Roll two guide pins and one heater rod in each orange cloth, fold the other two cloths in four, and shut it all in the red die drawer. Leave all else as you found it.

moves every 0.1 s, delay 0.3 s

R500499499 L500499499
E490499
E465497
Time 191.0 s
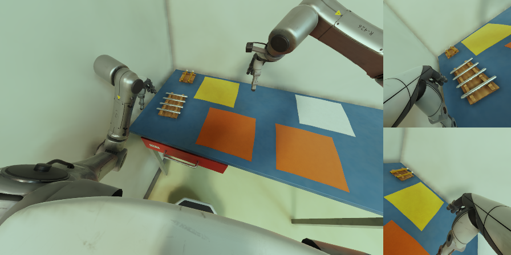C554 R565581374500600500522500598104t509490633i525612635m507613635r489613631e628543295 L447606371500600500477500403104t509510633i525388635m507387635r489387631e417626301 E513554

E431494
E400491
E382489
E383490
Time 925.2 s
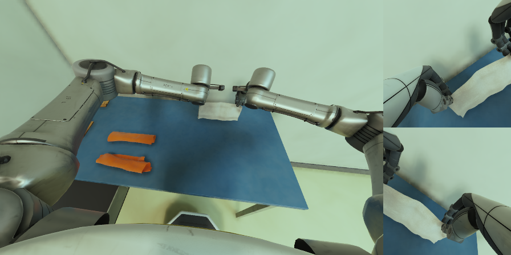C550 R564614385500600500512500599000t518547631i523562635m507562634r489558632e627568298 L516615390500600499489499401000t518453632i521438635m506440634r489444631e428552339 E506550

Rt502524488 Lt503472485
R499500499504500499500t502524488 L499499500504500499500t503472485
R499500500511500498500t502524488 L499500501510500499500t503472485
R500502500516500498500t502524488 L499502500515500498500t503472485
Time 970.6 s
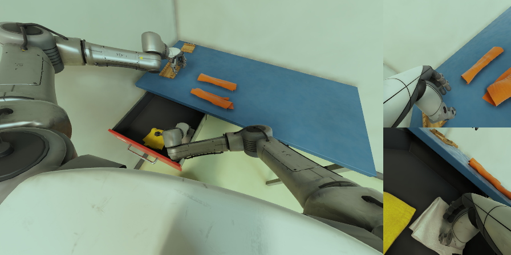C560 R486676336500600501536499593035t515527634i525577635m506577635r489577632e563610297 L483617412509599512444515418040t514477634i525421635m506422635r488421631e395548335 E514560

R497501490m500498499
R497500489t499496501
R498500489t500502500i500498500r500497500
R499500493t501511498i499495499m500497499r500495500
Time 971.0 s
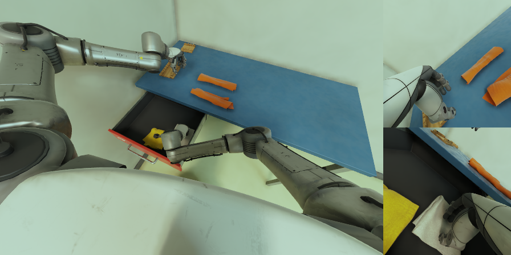C560 R484676333500600501536499593036t515526634i525577635m506578636r489577632e562611296 L483617412509599512444515418040t514477634i525421635m506422635r488421631e395548335 E514560

Rt501519496i499491498m500495499
R500500499t501515497r500497500
Rt500506499i500497500m500497500r500497500
Rt499498501r500496500
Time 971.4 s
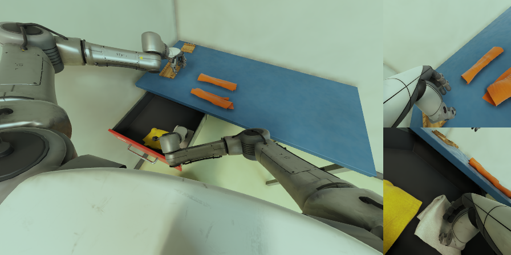C560 R484676330500600501536499593029t515530633i525574635m506576634r489574632e561612295 L483617412509599512444515418040t514477634i525421635m506422635r488421631e395548335 E514560

Rt498495502m500499501
Rt498495502i500501501r500497500
hold
Rt499497501m500498501r500498500
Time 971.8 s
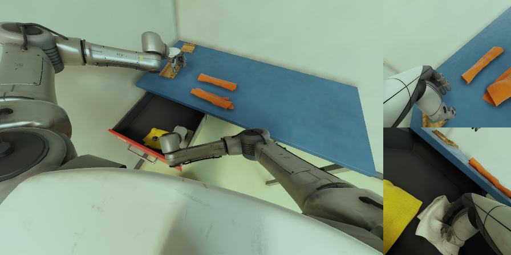C560 R483676330500600501536499593016t517539632i524569634m506572634r489570632e561612295 L483617412509599512444515418040t514477634i525421635m506422635r488421631e395548335 E514560

Rm500498500r500498500
hold
R500499497t499495500i501502500m500501500r500503500
R500498497r500506500e499497502
R500496498t498491500i500506500m500505500r500511500
R500494499t499491500i500507500m500507500r500510500
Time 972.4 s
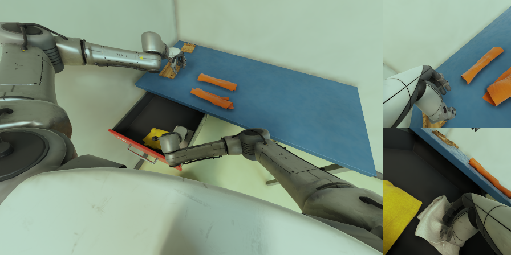C560 R483676330500600501536499593020t516535633i524570635m506571635r489566632e561612295 L483617412509599512444515418040t514477634i525421635m506422635r488421631e395548335 E514560

R501491499
R501488499
R502487500
R502485501500499500500
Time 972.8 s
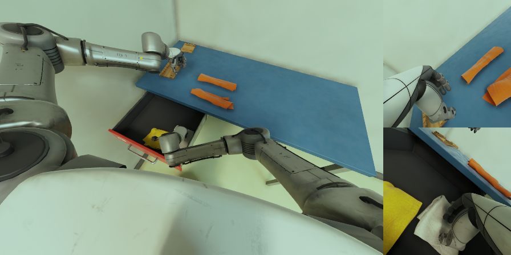C560 R483674330500600501536499593036t514525633i525576635m506577635r489577632e561611296 L483617412509599512444515418040t514477634i525421635m506422635r488421631e395548335 E514560

R503483503500498500500
R503482504500498500500e506489509
R504480504500498500500e506488510
R505478505500498500500
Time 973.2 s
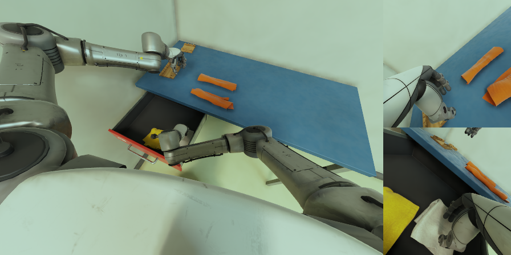C560 R484668331500600500534500594040t514523633i525578635m506579635r489579632e563609298 L483617412509599512444515418040t514477634i525421635m506422635r488421631e395548335 E514560

R506476506500498500500
R505478505
R503487503
hold
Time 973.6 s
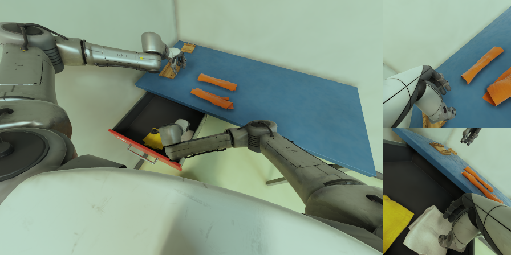C560 R485660333500600500532500595040t514523633i525578635m506579635r489579632e565606301 L483617412509599512444515418040t514477634i525421635m506422635r488421631e395548335 E514560

hold
hold
R504484499500499500500t500498500i500502500m500502500r500502500e504492506 L508500494499500501500t500502500i500498500m500497500r500498500
R508468500500498500500t499497500i500503500m500503500r500503500e509486510 L516502489i500499500m500498500
R511464502i500504500m500503500r500504500e512480513 L520503487498500501500t499505500i500496500m500495500r500495500
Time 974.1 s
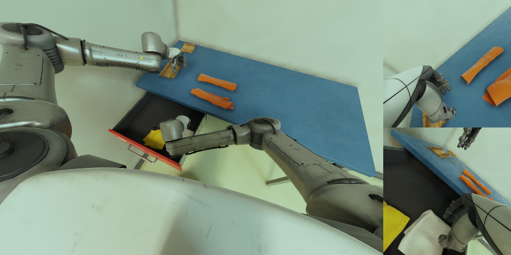C560 R486656334500600500531500595040t514523633i525578635m506579635r489579632e567604302 L483617412509599512444515418040t514477634i525421635m506422635r488421631e395548335 E514560

R512467503500499500500e513471517 L519503488498500502500t500502500i500499500m500499500r500499500
R514471504500499500500t499497500i500503500m500503500r500503500e515464519 L518502489498500502500t499504500i500496500m500496500r500496500
R515475504m500502500e516464517 L517503489498501502500t500501500i500499500m500499500r500499500
R518479506t499497500i500503500m500503500r500503500e518461516 L516503489498501501500t499504500i500495500m500496500r500496500
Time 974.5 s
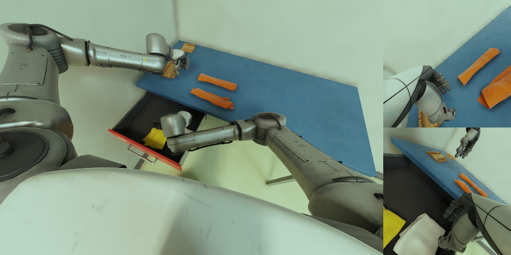C560 R489645335500600500530500596045t514520633i525581635m506581635r489582632e570599306 L488618409508599510444513418044t514479634i525420635m506419635r488418631e397549337 E514560

R521481508e520467511 L515503489498500501500t500501500i500499500m500499500r500499500
R525482510500502500500t499497500i500503500m500503500r500503500e523478504 L514503490498500502500t499504500i500496500m500496500r500496500
R528483511t500498500r500501500 L513503491t500501500i500499500m500499500r500499500
R530485513499502500500t499496500i500503500m500503500r500503500 L511503492499500501500t499504500i500496500m500496500r500496500
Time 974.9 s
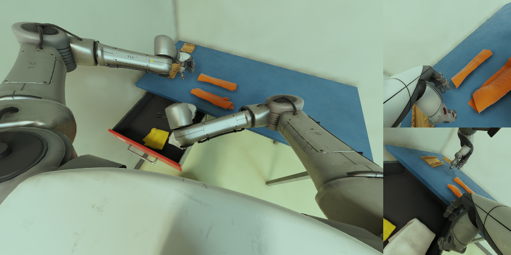C560 R495635337500600501529500596050t513518633i525584635m506584635r489585632e577583313 L495620405506600507443509418050t513482634i525416635m506416636r488415631e402549339 E514560

R531487514500502500500t500499500i500501500m500501500r500501500 L510504493498500501500t499506500i500493500m500494500r500494500
R532489515500502499500t499497500i500503500m500503500r500504500 L509503494t499508500i500492500m500492500r500492500
R532491515500502499500t500499500i500501500m500501500r500501500e527487494 L509503494499500501500
R531494515500502500500t499496500i500504500m500504500r500504500e526488493 L509504493
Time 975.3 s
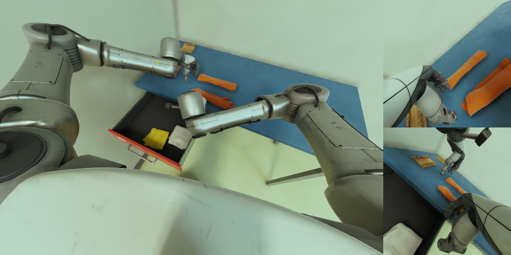C560 R506628342499600500531500595056t513515633i525587635m507587635r489587632e587576313 L500622401504600505443506418056t513485634i525413635m506413636r488413631e405550341 E514560

R531496515500503500500t500499500i500501500m500501500r500501500e524490492 L509504493499500501500
R532498516501504500500t499497500i500503500m500503500r500503500 L508504493
R532499517501504500500t500499500i500501500m500501500r500501500 L508503494499500501500
R533501518500504500500t500497500i500503500m500503500r500503500 L508504494
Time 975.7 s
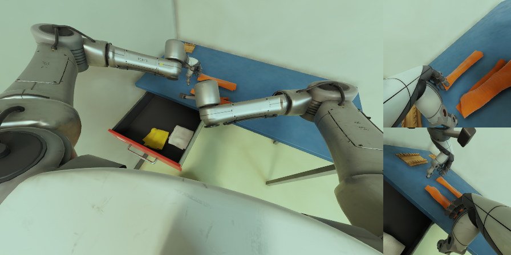C560 R520625349500600500534500594061t512512634i525589635m507589635r489590632e599571310 L504624399503600503443504418071t512492634i525405635m506405636r488405631e408552342 E514560

R533501519500505500500t500499500i500501500m500501500r500501500 L507504495
R532502518500505500500t500498500i500502500m500502500r500502500 L506504495499500501500
R529501517501504500500t500499500e513495493 L506504495
R524502515501504500500t500498500i500502500m500502500r500502500e509495495 L506504496
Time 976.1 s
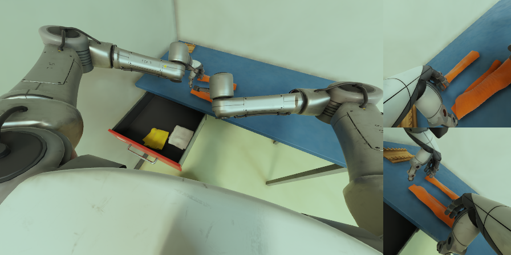C560 R533625357500600500539500592066t512510634i525592635m507592635r489592632e608568306 L507626397501600501443502418071t511493634i525405635m506405635r488405631e411553344 E514560

R519502512501504500500 L505504496499500500500
R515505510500503500500 L504504496
R511507508500502500500 L503504496499500501500
R508510506 L502504498
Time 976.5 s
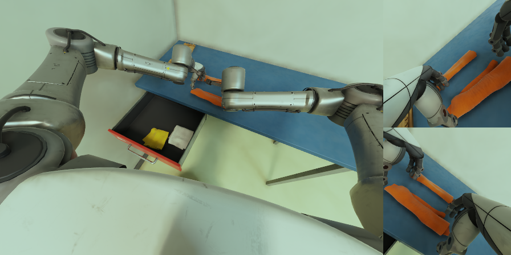C560 R545626365500600500545500589069t512508634i525594635m507594635r489594632e614566303 L509628396500600500443501418071t511493634i525405635m506405635r488405631e413555344 E514560

R506511504501501499500 L501503498
R503507502 L501502498
hold
L500499499
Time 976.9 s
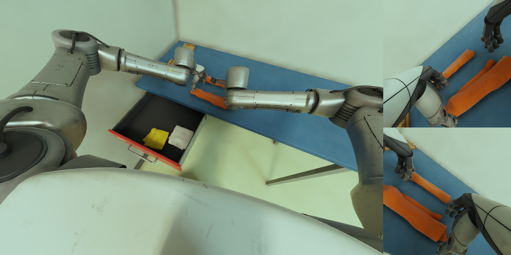C560 R550629369500600500548500588071t512507634i525595635m507595635r489595632e615568302 L511630395500600499443499418071t511493634i525405635m506405635r488405631e415556345 E514560

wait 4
L499499499
hold
hold
hold
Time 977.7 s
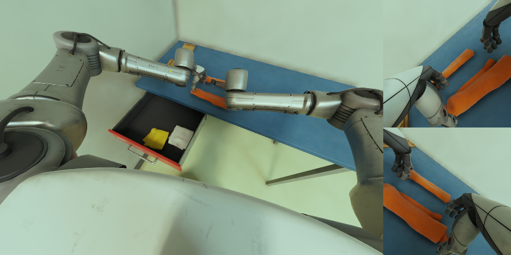C560 R551631370500600500548499588071t512507634i525595635m507595635r489595632e615569301 L511631394500600499443499418071t511493634i525405635m506405635r488405631e415556345 E514560

R501504501t500498500i500502500m500502500r500502500 L501504500t500501500i500499500m500499500r500499500
R502509504t500499500i500501500m500501500r500501500 L502509501
R502511505t499496500i500504500m500504500r500504500 L502511502t500502500i500498500m500498500r500498500
R501510504t500499500i500500501m500501500r500500499 L501510501
R501509502t499496500i500503500m500503500r500503500 L500509500500500500500t500502500i500498500m500498500r500498500
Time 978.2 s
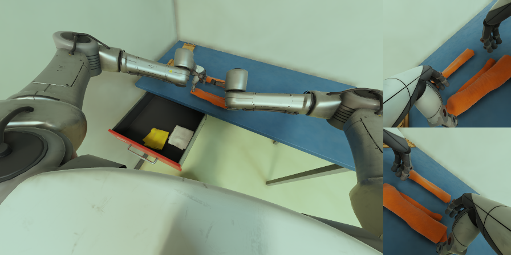C560 R551632371500600500548499588072t512507634i525595635m507595635r489596632e615570302 L511632395500600499443499418072t511493634i525405635m506405635r488405631e415557345 E514560

R500508501t499495500i500505500m500505500r500505500 L500509499
R500508500 L501508499
R500508499e498503501 L500508499e506503501
R500508499e498502501 L500508499e505503501
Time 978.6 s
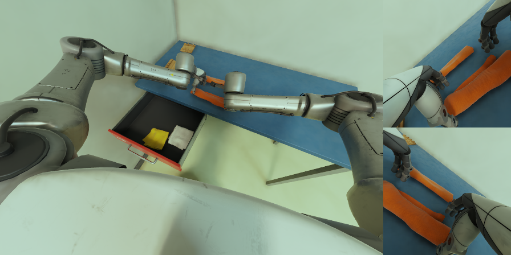C560 R552637373500600500548500588077t511505634i525597636m507598635r489597631e614572301 L511637396500600499443499418075t511495634i525403635m506403635r488403631e417560344 E514560

R500507499 L500507499
R500507498 L500507499
R500506499 L500507499
R501506499 L500506499
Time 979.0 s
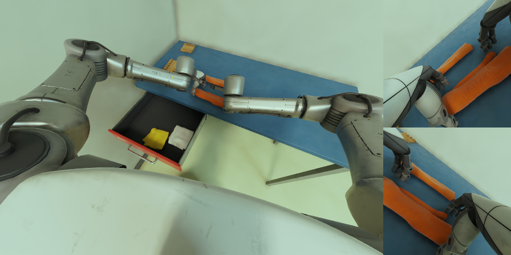C560 R552641373500600500548500588086t510500634i525602635m507602635r489603632e613574301 L511641396500600499443499418077t511495634i525403635m506402635r488402631e418562344 E514560

R501506499 L500505499
hold
hold
hold
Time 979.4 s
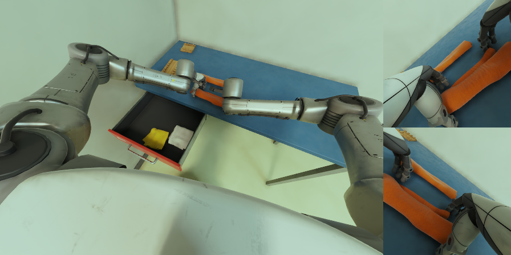C560 R552644373500600500548499588087t510500634i525602635m507602635r489603632e612575301 L511644396500600498443499418077t511495634i525403635m506402635r488402631e418564344 E514560

hold
Rt500502500i500498500m500498500r500499500 Lt500499500i499502500m500502500r500502500
R500500498t500505500i499497500m500499500r500498500 Lt500497500i499503500m500501500
Rt500512501i499494501m500497500 Lt500487500i499508501m500504500
Rt500503500i500498500m500499500 Lt500499500i500501500m500501500
Ri500498500m500498500r500499500 L500499498t500493500i500506500m500504500r500502500
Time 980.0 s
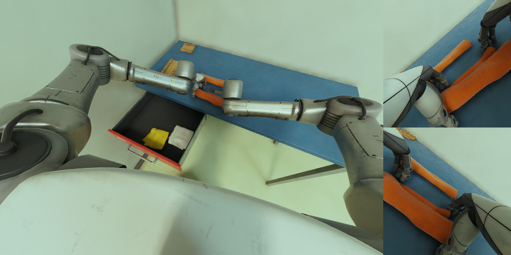C560 R552645373500600500548499588085t510501634i525601635m507602635r489602631e612576301 L511645396500600499443499418076t511495634i525403635m506403635r488403631e418565344 E514560

Rt500499500i500501500r500496500 Lt499504500i501499500m500501500
R499498498t500498500i500499500m500497500r500497500 Lm500501500
Rt500501500i500498500m500498500r500499500 Lt500501500i500499500m500501500r500502500
Rt500499500i500501500m499500500r500498500 Lt500497500i500503500r500503500
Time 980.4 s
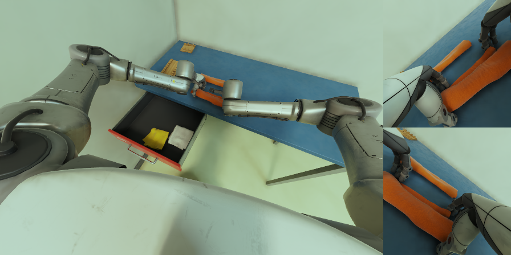C560 R552645373500600500548499588077t511505634i525598635m507600635r489601631e612576301 L511645396500600499443499418065t512489634i524409635m506406636r488405631e418565344 E514560

Rt500511500i500496500m500497500r500495500 Lt501485498i499509499m500504499
Rt500501500i500499500m500498500r500499500 Lt500500499i500500499m500502500
Rt500506500i500497500r500497500 Li500498500
Rt499496500m500499500r500501500
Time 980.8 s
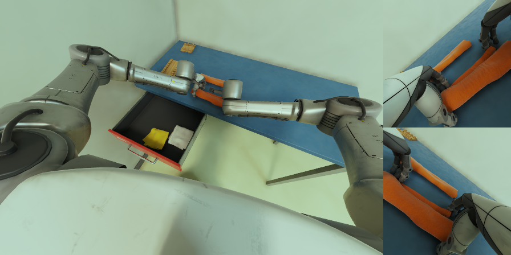C560 R551645373500600500548499588075t511507634i525597636m506598635r489596631e612576301 L511645396500600499443499418061t512486634i525411636m506408635r488408631e418565344 E514560

hold
hold
Rt500501500i500499500m500498500r500498500 Lt500498501i500502500m500502500r500502500
R500500498t500503500i500498500m500499500r500496500 L500499498t500494501
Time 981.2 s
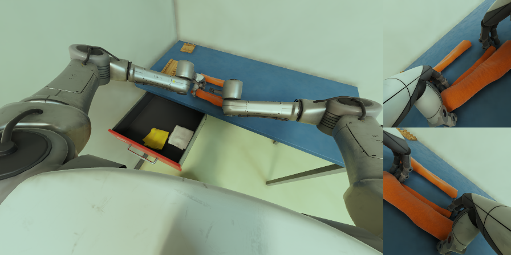C560 R551645373500600500548499588071t512508634i525595636m506595635r489596631e612576301 L511645396500600499443499418064t512489633i525409635m506409635r488408631e418565344 E514560

Rt501518499i500490500m500495500r500495500 Lt500498501i500501500
Rt500500499i500498500m500498500r500499500
Rt500507500i500495500m500496500r500498500 Lt500500499i500502500m500502500r500502500
Rt500512498i500491499m500491499r500496500 Lt500497500m500501500r500505500
R499499498t501513499i500491499m500492499r500492500 Lt501485498i500508499m500504499r500506500
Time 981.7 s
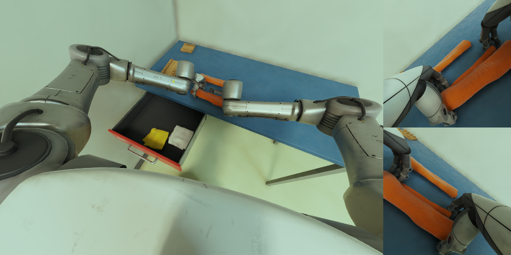C560 R551645372500600500548499588065t512512634i525592636m506594635r489592631e612576301 L511645396500600499443499418059t513486634i525411635m506411636r488410631e418565344 E514560

Rt500507499m500494500r500491500 Lt500499500i500501500m500501500r500501500
Rt499501500i500497500m500496500r500490500
Rt499499500r500492500 Lt499505500i500499500m500502500r501500500
Rt499497500i500500501m500499500r500498500 L499499498i500501500r500501500
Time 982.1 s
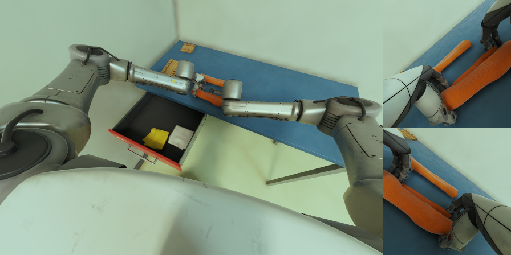C560 R551645372500600500548499588042t514525633i525582635m506585635r489588631e612576301 L511645396500600499443499418053t513483634i525414635m506412635r488414631e418565344 E514560

Rt498492501i500505501m500503501r500505500 Lt500495500i500503500m500501500r500503500
Rt498490501i500507500m500506501r500510500 Lt500500501i500501500m500501500r500501500
Ri500506500 Lt500501500
Rm500503500 Lr500499500
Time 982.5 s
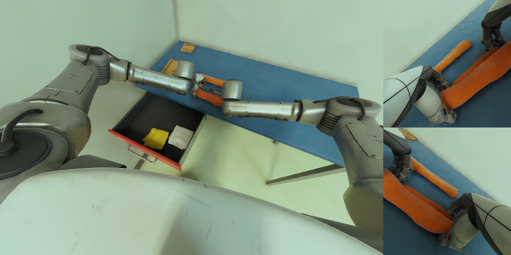C560 R551645372500600500548499588040t514525633i525579635m506581635r489578631e612576301 L511645395500600499443499418052t513483634i525415635m506415635r489414631e418565344 E514560

hold
Rt500499500
R500499498t500502500i500498500m500498500r500498500 Lt500498500i500502500m500502500r500502500
Rt501506500i500497500r500495500 Lt500495500m500501500r500505500
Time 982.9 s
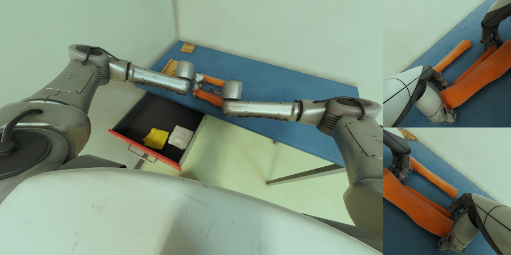C560 R551645372500600500548499588056t513515634i525587636m506587636r489587631e612576301 L511645395500600499443499418051t513483634i525416635m506415635r489415631e418565344 E514560

R500499498t501514498i500493499m500496499r500494500 Lt501486498i500507499m500504499r500506500
Rt502521496i499489498m500494498r500495500 Lt500499500i500501500m500501500r500501500
Rt501515497m500495499r500495500 Lt500495500i500504500m500503500r500502500
Rt500505499i500496500m500496500r500495500 Lt500495500i500504500m500504500r500504500
Rt499499501r500495500 Lt500492499r500505500
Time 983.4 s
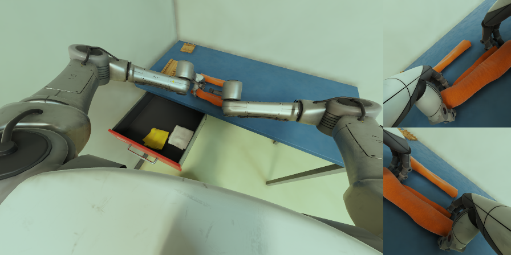C560 R551645372500600500548499588048t514521634i525583635m506585635r489583632e612576301 L511645395500600499443499418045t514478634i525418635m506417635r489419631e418565344 E514560

Rt498496502i501501501r500499500 Lt500492498i500506499m500504499r500505500
Rt498491502i500503501m500501501r500503500 Lt500497500m500503500r500505500
R500499498t498489502i500505501m500503501r500506500 Lt499500500i500502500
Lt499503501i500500501r500503500
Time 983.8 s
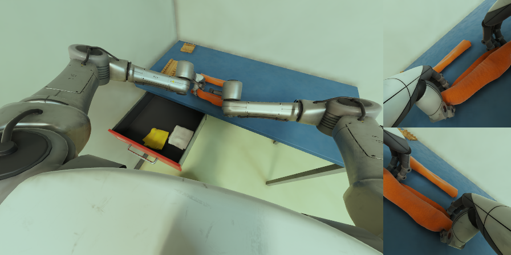C560 R551645372500600500548499588030t516532632i524576635m506579635r489577632e612576301 L511645395500600499443499418032t515470633i525424635m506422635r489423631e418565344 E514560

Rt499494500 Lr500502500
R500499499 Lm500501500r500502500
Lr500502500
Rt500502500i500498500m500498500r500498500
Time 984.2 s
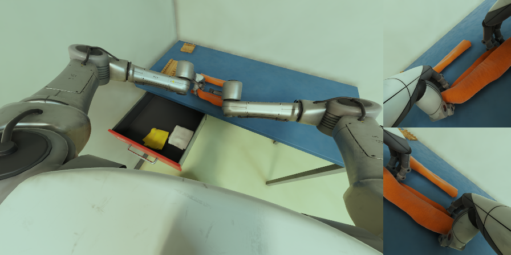C560 R551645372500600500548499588043t514522634i525581636m506582635r489582632e612577301 L511645395500600499443499418028t515470633i525426635m506424635r489428631e418565344 E514560

Rt500506499i500496499r500495500 Lt499502501r500499500
Rt501514498i500492498m500496499r500493500 Lt499504501i500498500m500498501r500494500
R500499498t502521496i499488498m500494499r500494500 Lt499505501i500497500m500497501r500492500
Rt501515497i499492499r500496500 Li500496500r500493500
Rt500506499i500496500r500496500
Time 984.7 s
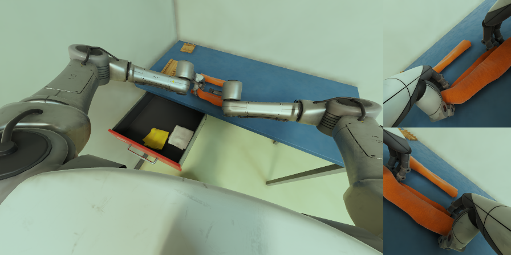C560 R551645372500600500548499588043t514521634i525580636m506581635r489581632e612577301 L511645395500600499443499418030t515472634i525426635m506425635r489430631e418565344 E514560

Rt499499501i500498500m500498500r500495500 Li500499500m500499500
Rt499497501i500499500
Rt499497501i500499500 Lt500498500i500502500m500501500r500502500
Rt499496501i500501501m500501501r500501500 L500499498i500502500m500502500
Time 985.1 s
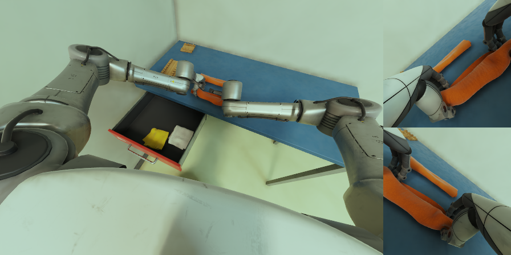C560 R551645372500600501548499588020t517537631i524571634m506575634r489574632e612577301 L511645395500600499443499418038t514476635i525422635m506423636r489422631e418565344 E514560

R499499498t499494501i501503501m500502501r500505500 Li500502500
Rt499492501i501505501m500503501r500507500
Rm500502500
Ri500503500
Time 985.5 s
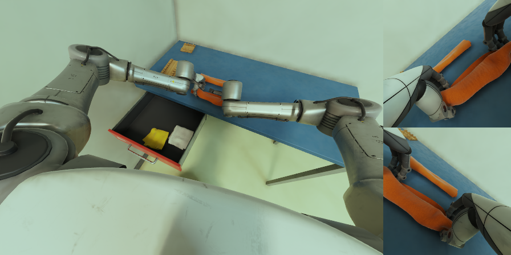C560 R551645372500600500548499588024t516533633i524572635m506574635r489570632e612577301 L511645395500600499443499418036t514475635i525423635m506423635r489423631e418565344 E514560

Rt500501501i500499500m500498500r500498500 Lt500498500i500502500m500502500r500502500
Rt501507499i499495499m500498499r500494500 Lt501495499r500505500
Rt501515497i499491498m500496499r500493500 Lt501488497i499506499m500503499r500506500
Rt502521494i499488497m500494498r500494500 Lt502483496i499509498m500505499r500506500
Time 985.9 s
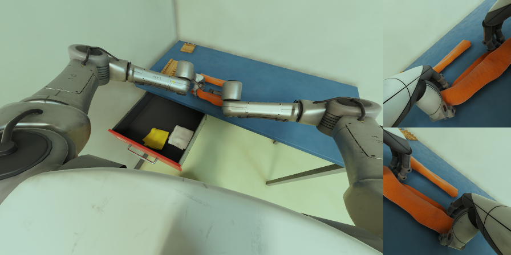C560 R551645371500600500548499588035t514525634i525576636m506577635r489577632e612577301 L511645395500600499443499418034t514474635i525424635m506424635r489423631e418565344 E514560

Rt501517495i499490498 Lt501485496i499509498
R500499498t502522492i499486496m500492498r500498500 Lt501481494i499511497m500507498
R500500498t500514495i499490497m500495499r500498500 Lt500488496r500502500
Rt499505499i499494499m500497500r500497500 L499500498t499496499i500504499m500502499r500503500
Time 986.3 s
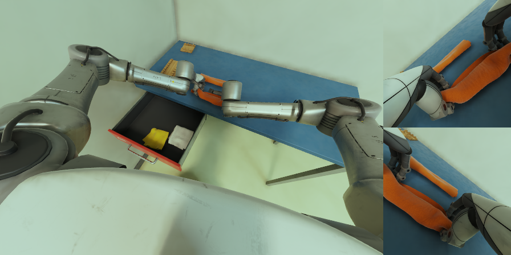C560 R551645371500600500548499588018t516537632i524570634m506573634r489570632e612577301 L511645395500600499443499418020t516464632i524429635m506428635r489429631e418565344 E514560

Rt498500501i500495500m500499501r500496500 Lt498503502m500500501r500503500
Rt498497502i500497500m500500501 Lt498506502i501499501r500503500
Rt498496502r500497500 L500499499t498506502
Rt498496502i500498500m500499501r500497500 Lt498505501i500499501r500502500
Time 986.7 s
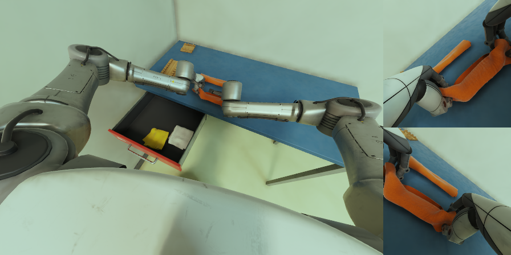C560 R551645371500600500548499588004t518546630i524566634m506567633r489568632e612577301 L511645395500600499443499418003t518453630i524435633m506433633r489432631e417565344 E514560

Rt499496501i500499500 Lt499504502i500499501
Rt499496501 Lt499504502
Rr500498500 Lt499503501i500499500
Lm500500501r500501500
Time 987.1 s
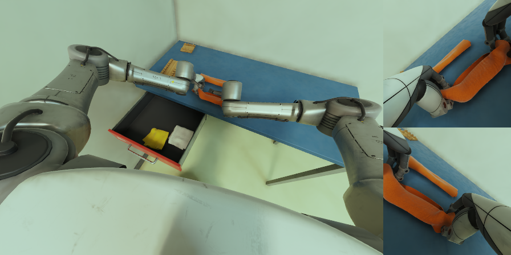C560 R551645371500600500548499588008t517542632i524565635m506567634r489564632e612577301 L511645395500600499443499418011t517460632i525433634m506433634r489435631e417565344 E514560

hold
Rt499499501
Ri500501500
Rt499498501m500501500r500502500 Lr500499500
Ri500502500r500504500 Lt500500501i500500501m500502500r500498500
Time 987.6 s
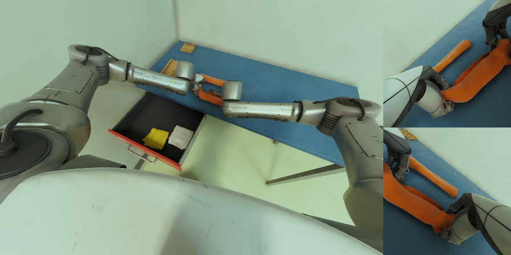C560 R551645371500600500548499588011t517538633i525564635m506566635r489561632e612577301 L511645395500600499443499418015t516464634i524432635m506433635r489437631e417565344 E514560

Rt500506498i500497499m500498499r500500499 Li500503501
Rt501513496i499493498m500496499
Rt502519493i499490497m500494498 Lt501489497i500506498m500504499r500503500
Rt502524489i498486495m500493497r500499500 Lt503472489i498514494m500509497r500505500
Rt505537479i497477490m499489495 Lt506457477i497523489m500514494
